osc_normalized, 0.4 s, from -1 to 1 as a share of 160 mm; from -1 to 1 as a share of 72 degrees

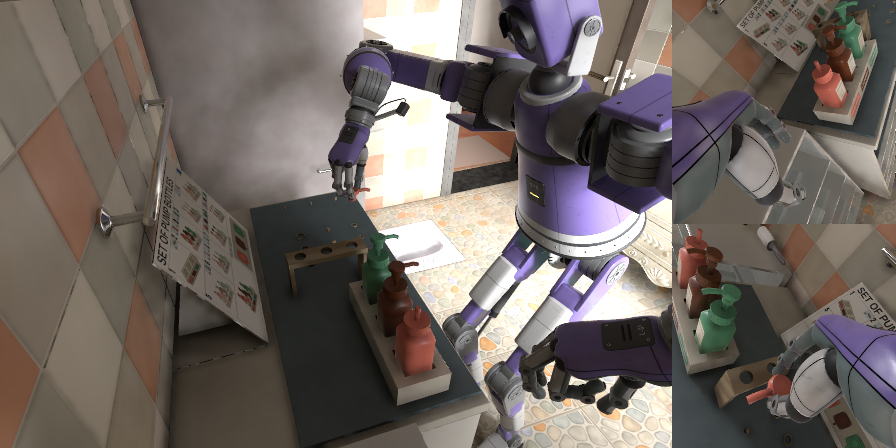R 421 -157 1045, 0 -1 -100, 84 54 -1, 21, tips 15 27 124, 24 64 126, 6 64 125, -10 43 56. L 413 405 1067, 0 0 -100, -68 74 0, 50, tips 15 -14 124, 23 -79 125, 6 -80 125, -10 -40 66. Base. Camera 744 548 1497, -30 -76 -57, -92 40 -5

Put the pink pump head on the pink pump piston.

[0.110, 0.624, 0.143, 0.000, 0.000, 0.000, 0.86, 0.000, 0.000, 0.000, 0.000, 0.000, 0.000, 0.000, 0.000, 0.000, 0.000, 0.000, 0.000, 0.000, 0.000, 0.000, 0.000, 0.000, 0.000, -0.05, 0.000, 0.000, 0.000, 0.000, 0.000, 0.000, 0.000, 0.000, 0.000, 0.000, 0.000, 0.000, 0.000, 0.000, 0.000]
